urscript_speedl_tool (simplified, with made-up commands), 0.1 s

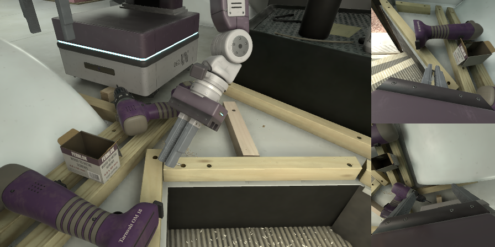R -326 161 613, 0 100 0, -90 0 44, 110. L -24 340 358, -47 73 -50, -71 2 70, 10. Camera 435, 2 57 82, 100 -3 0

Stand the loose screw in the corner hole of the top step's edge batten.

right: speedl(in_tool([0.000, 0.000, 0.000, 0.00, 0.00, 0.00]), a=5)
right: rq_move(0)
left: speedl(in_tool([0.000, 0.001, 0.000, 0.04, 0.01, -0.05]), a=5)
left: rq_move(238)
